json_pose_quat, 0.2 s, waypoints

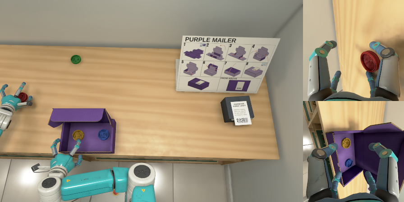R 378 43 971, 69 9 -72, 53 -74 41, 96, tips 0 -55 123, 54 0 123, 0 55 123, -55 0 124. L 664 377 865, 83 14 -53, -26 -75 -61, 101, tips 0 56 123, 59 0 124, 0 -58 123, -58 0 123. Base. Camera 279 -289 1845, 34 0 -94, 2 -100 1
{"right": {"position": [0.378, 0.043, 0.971], "rotation": [0.093, 0.859, 0.348, 0.363], "gripper": 0.096, "thumb": [0.000, -0.055, 0.123], "index": [0.054, 0.000, 0.123], "middle": [0.000, 0.055, 0.123], "ring": [-0.055, 0.000, 0.124]}, "left": {"position": [0.664, 0.377, 0.865], "rotation": [0.223, -0.832, 0.274, -0.428], "gripper": 0.101, "thumb": [0.000, 0.056, 0.123], "index": [0.059, 0.000, 0.124], "middle": [0.000, -0.058, 0.123], "ring": [-0.058, 0.000, 0.123]}, "base": [0.000, 0.000, 0.000]}

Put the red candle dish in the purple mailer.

{"right": {"position": [0.377, 0.043, 0.971], "rotation": [0.091, 0.858, 0.352, 0.363], "gripper": 0.097, "index": [0.055, 0.000, 0.123], "middle": [0.000, 0.054, 0.123], "ring": [-0.056, 0.000, 0.123]}, "left": {"position": [0.660, 0.376, 0.861], "rotation": [0.224, -0.831, 0.275, -0.428], "gripper": 0.084, "thumb": [0.000, 0.050, 0.123], "index": [0.049, 0.000, 0.124], "middle": [0.000, -0.047, 0.123], "ring": [-0.047, 0.000, 0.123]}}
